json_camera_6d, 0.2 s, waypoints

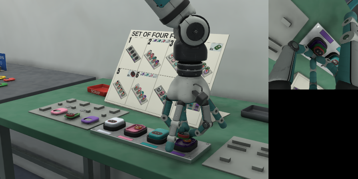R 131 109 777, 1 97 25, -67 -18 72, 14, tips 0 -15 133, 104 -34 137, 9 12 133, -9 12 133, -103 -33 137. Base. Camera 1138, -1 -97 -24
{"arm": {"position": [0.131, 0.109, 0.777], "rotation": [-0.745, 0.170, -0.645, -0.667, -0.177, 0.724], "gripper": 0.014, "thumb": [0.000, -0.015, 0.133], "index": [0.104, -0.034, 0.137], "middle": [0.009, 0.012, 0.133], "ring": [-0.009, 0.012, 0.133], "little": [-0.103, -0.033, 0.137]}, "base": [0.000, 0.000, 0.000]}

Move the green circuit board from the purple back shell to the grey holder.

{"arm": {"position": [0.132, 0.109, 0.777], "rotation": [-0.745, 0.170, -0.644, -0.667, -0.177, 0.724], "gripper": 0.000, "thumb": [0.000, -0.011, 0.130], "index": [0.102, -0.033, 0.139], "middle": [0.006, 0.008, 0.130], "ring": [-0.006, 0.009, 0.130], "little": [-0.100, -0.032, 0.139]}, "base": [0.000, 0.000, 0.000]}
